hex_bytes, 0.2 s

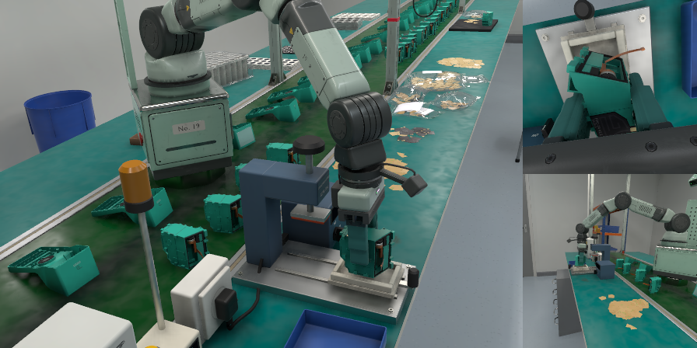R 139 483 734, 5 100 -3, -44 0 -90, 43. Camera 1322, -3 42 91, 100 6 0

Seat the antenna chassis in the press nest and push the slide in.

7ED80B8818017FE812A58
